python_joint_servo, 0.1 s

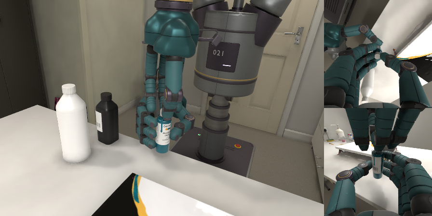R joints -12 92 -24 101 -13 -95 92, 803 3 869, 91 42 -8, 42 -91 2, 31, tips 0 -31 231, 37 27 234, 0 28 234, -37 29 234. L joints 4 68 28 72 -55 61 -100, 810 10 954, 0 0 -100, 81 59 0, 18, tips 0 22 231, 37 -16 233, 0 -24 235, -37 -16 233. Torso joints 219. Camera 1301 235 1199, -82 -39 -42, -46 89 6
right.servo_j([-0.213, 1.597, -0.426, 1.769, -0.233, -1.663, 1.601])
right.gripper.move(0.031)
right.move_thumb(0.000, -0.031, 0.231)
right.move_index(0.037, 0.027, 0.234)
right.move_middle(0.000, 0.028, 0.234)
right.move_ring(-0.037, 0.029, 0.234)
left.servo_j([0.074, 1.180, 0.493, 1.253, -0.959, 1.065, -1.751])
left.gripper.move(0.018)
left.move_thumb(0.000, 0.022, 0.231)
left.move_index(0.037, -0.016, 0.233)
left.move_middle(0.000, -0.024, 0.235)
left.move_ring(-0.037, -0.016, 0.233)
torso.move(0.219)

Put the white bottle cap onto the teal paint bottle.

right.servo_j([-0.213, 1.597, -0.427, 1.769, -0.234, -1.662, 1.602])
right.gripper.move(0.016)
right.move_thumb(0.000, -0.007, 0.221)
right.move_index(0.037, 0.016, 0.230)
right.move_middle(0.000, 0.014, 0.229)
right.move_ring(-0.037, 0.016, 0.230)
left.servo_j([0.099, 1.197, 0.544, 1.248, -1.009, 1.094, -2.140])
left.gripper.move(0.003)
left.move_thumb(0.000, 0.015, 0.229)
left.move_index(0.037, -0.017, 0.233)
left.move_middle(0.000, -0.014, 0.231)
